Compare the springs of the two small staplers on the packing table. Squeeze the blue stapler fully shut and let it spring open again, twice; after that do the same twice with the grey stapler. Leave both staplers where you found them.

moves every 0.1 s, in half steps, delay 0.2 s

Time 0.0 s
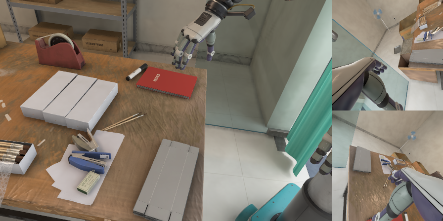C540 R533583410500600500420500441093t515490622i521603619m504605623r487605619l472601598e619537472 L577565315500600500581500559093t515510622i521397619m504395623r487394619l472399598e653575310

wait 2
Ri501500500r500493502l500498501
Ri502500500m501500500r500464501l501481507
Rm502500500r501442485l504457503
Ri502500500m502500500r503438464l509439482
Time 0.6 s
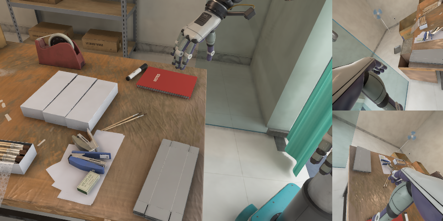C540 R533583410500600500420500441093t515490622i521603619m504605623r487604620l472601599e619537472 L577565315500600500581500559093t515510622i521397619m504395623r487394619l472399598e653575310

Rr504460461l509450468
Rr503483471l507473470
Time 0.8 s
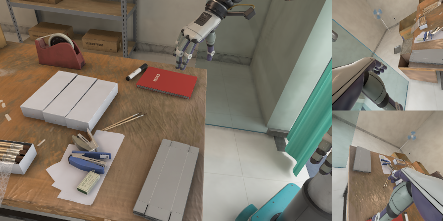C540 R533583410500600500420500441093t515490622i523603619m505605623r487572621l473583605e619537472 L577565315500600500581500559093t515510622i521397619m504395623r487394619l472399598e653575310

Rr501495487l503492483
hold
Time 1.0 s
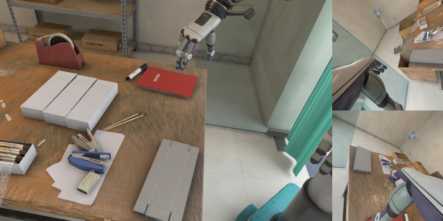C540 R533583410500600500420500441093t515490622i524603619m506605623r490536592l479541589e619537472 L577565315500600500581500559093t515510622i521397619m504395623r487394619l472399598e653575310

R500504500r500499497 L500504500
R500518500l501500498e503526494 L500518500e500518496
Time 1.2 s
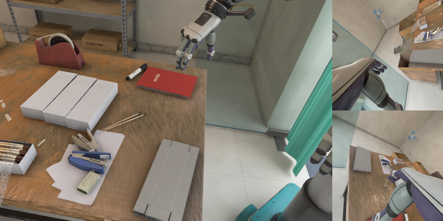C540 R533583410500600500420500441093t515490622i524603619m506605623r491532581l481533574e619537472 L577565315500600500581500559093t515510622i521397619m504395623r487394619l472399598e653575310

R500534500l501500499e505550490 L502534500e498536498
R500546500e505556490 L500546500e500546504
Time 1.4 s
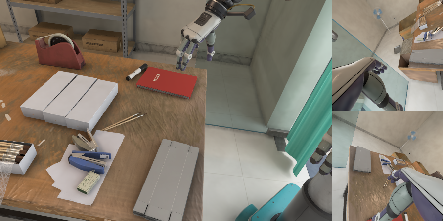C540 R533584410500600500420500441093t515490622i524603619m506605623r491531579l481532572e619537472 L577566315500600500581500559093t515510622i521397619m504395623r487394619l472399598e653575310

R500548500e505552492 L500550500e505546508
R502546502e505550492 L502546500e503546508
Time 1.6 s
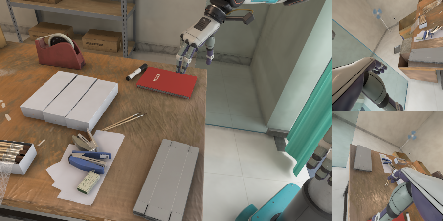C540 R533588411500600500420500441093t515490622i524603619m506605623r491531578l481532571e619542471 L577570314500600500581500559093t515510622i521397619m504395623r487394619l472399598e653579310

R502544500e503548494 L500542500e501544508
R500540500e501546494 L500540500e499542506
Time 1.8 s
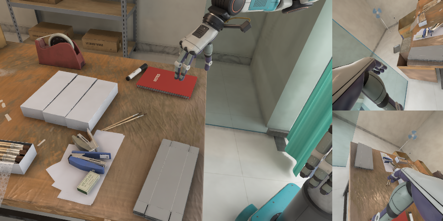C540 R533593410500600500420500441093t515490622i524603619m506605623r491531578l481532571e620548470 L577576315500600500581500559093t515510622i521397619m504395623r487394619l472399598e654584310

R500538500e501544494 L500540500e499542506
R500534500e501544494 L500534500e495542506
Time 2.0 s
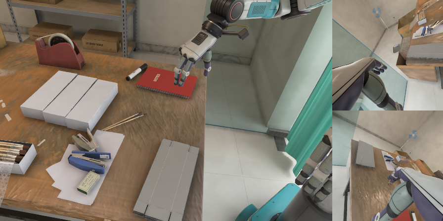C540 R533598411500600500420500441093t515490622i524603619m506605623r491531578l481532571e620554469 L577580315500600500581500559093t515510622i521397619m504395623r487394619l472399598e654589311

R500524500e500540496 L500522500e486536505
Re500522498 L502508500
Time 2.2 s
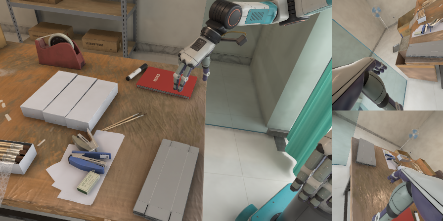C540 R533603411500600500420500441093t515490622i524603619m506605623r491531578l481532571e621559469 L577585315500600500581500559093t515510622i521397619m504395623r487394619l472399598e654594312

hold
R502498500
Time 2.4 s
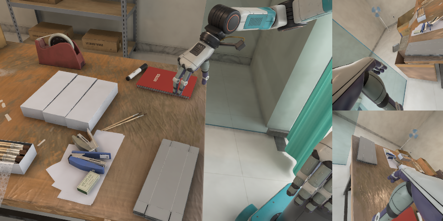C540 R533606411500600500420500441093t515490622i524603619m506605623r491531578l481532571e621563468 L577588315500600500581500559093t515510622i521397619m504395623r487394619l472399598e653598313

hold
hold
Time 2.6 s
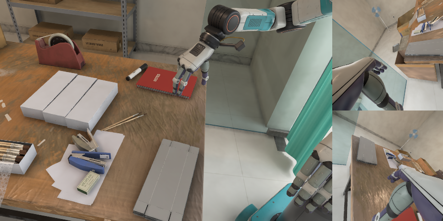C540 R533606411500600500420500441093t515490622i524603619m506605623r491531578l481532571e621564468 L577588314500600500581500559093t515510622i521397619m504395623r487394619l472399598e652599313

R481500484500492500500t500502500i500499501m500498500
R461498467500484500500t500506500i500495502m500494500 L500500500
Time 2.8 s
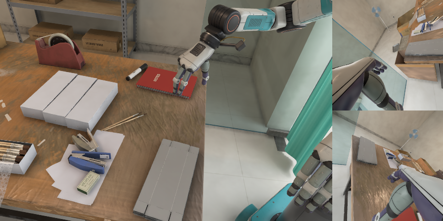C540 R533606410500600500420500441093t515490622i524603619m506605623r491531578l481532571e621564468 L577588315500600500581500559093t515510622i521397619m504395623r487394619l472399598e652599313

R442498453500478500500t500509500i500492502m500491500
R433498441500476500500t500511500i500490503m500489500
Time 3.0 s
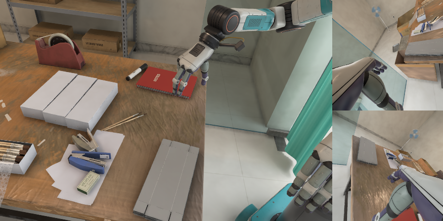C540 R531606409500600500421500439093t515490622i524603619m506605623r491531578l481532571e618564468 L578588315500600500581500559093t515510622i521397619m504395623r487394619l472399598e652599313

R428496436500474500500t500511500i500490502m500489500
R426498436498472500500t500511500m500489500
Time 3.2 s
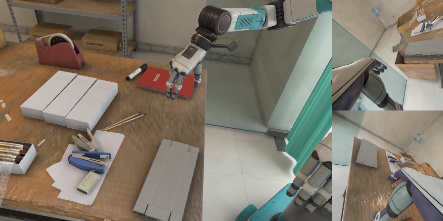C540 R525606404500600500426500432089t515495622i524599621m506600623r491531578l481532571e608562468 L577588314500600500581500559093t515510622i521397619m504395623r487394619l472399598e652599313

R426498436498472502500t500504500i500493501m500495500
R429498438498472502500t500502500m500496500
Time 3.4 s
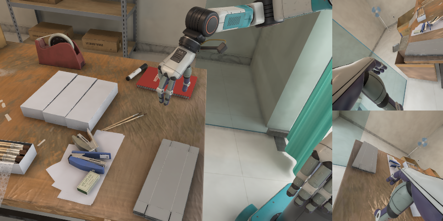C540 R517606397501600501433501425076t515502622i524593622m506593623r491531578l481532571e596559466 L577588314500600500581500559093t515510622i521397619m504395623r487394619l472399598e652599313

R431500444498474502500
R436500449498476502500t500502500
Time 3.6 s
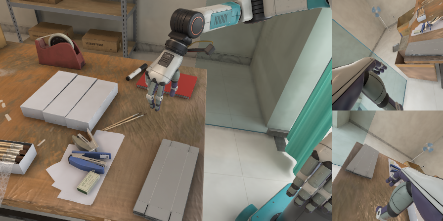C540 R509606390501600500442501419065t515507622i524589623m506587623r491531578l481532571e584556463 L577588315500600500581500559093t515510622i521397619m504395623r487394619l472399598e652599313

R435502445498476500500t500501500i500501500e441538419
R431504438498474500500t500507499i499496500m500495499r500500498l501500499e439544399
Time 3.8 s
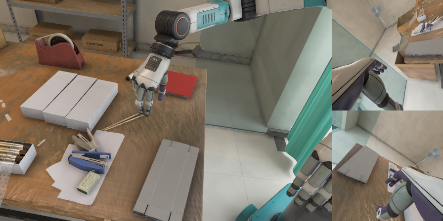C540 R501606384500600501451501413064t515507622i524586623m506586623r491531578l481532571e574554457 L577588314500600500581500559093t515510622i521397619m504395623r487394619l472399598e652599313

R428504434500472502500t499500500i500499500m500499500r500500499l501500500
R428504436500472502500t500504500i500498500m500498500l501500500
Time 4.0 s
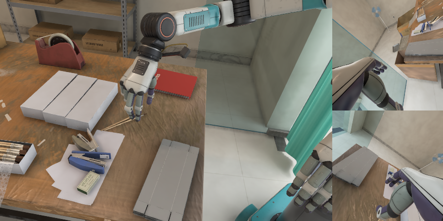C540 R494606378501600500459500409062t515508622i524586623m506586623r491531578l481532571e567558448 L577588315500600500581500559093t515510622i521397619m504395623r487394619l472399598e652599313

R429506438500474502500t500498500i500502500m500502500
R431508440500480502500i500501500
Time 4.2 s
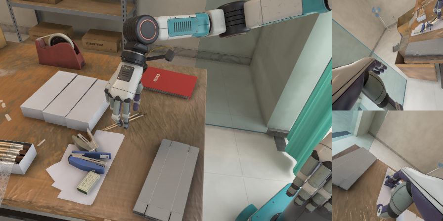C540 R486607371501600500469500405057t515512622i523584623m506583622r491531578l482532570e560561436 L577588314500600500581500559093t515510622i521397619m504395623r487394619l472399598e652599313

R446506450500488502500
R463506467
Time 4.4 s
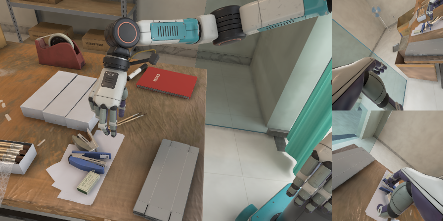C540 R478608364501600500479500402057t515511622i524584623m506584623r491531578l482532570e553561422 L577588315500600500581500559093t515510622i521397619m504395623r487394619l472399598e652599313

R479504484500500502500
hold
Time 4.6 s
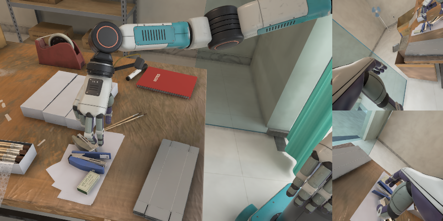C540 R472608358501600500484500401060t515510622i524585623m506585623r491531578l482532570e547558410 L577588314500600500581500559093t515510622i521397619m504395623r487394619l472399598e652599313

hold
hold
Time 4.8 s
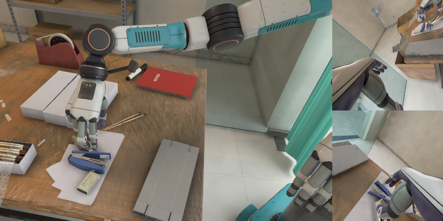C540 R469609356501600500485500401060t515510622i524585623m506585623r491531578l482532570e546555405 L577588314500600500581500559093t515510622i521397619m504395623r487394619l472399598e652599313

hold
R506506479
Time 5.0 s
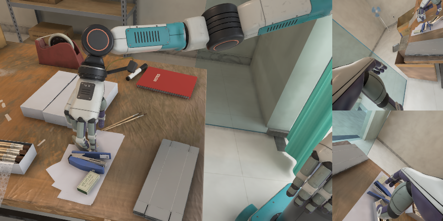C540 R469609356500600500485500401060t515510622i524585623m506585623r491531578l482532570e545555405 L577588314500600500581500559093t515510622i521397619m504395623r487394619l472399598e652599313

R513516461
R513538463
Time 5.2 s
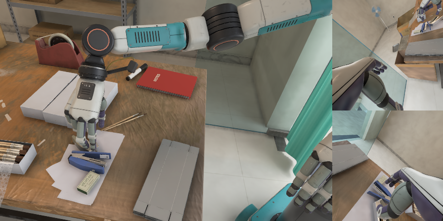C540 R469609356500600500484500401060t515510622i524585623m506585623r491531578l482532570e546556405 L577588314500600500581500559093t515510622i521397619m504395623r487394619l472399598e652599313

R508554475
R505548488
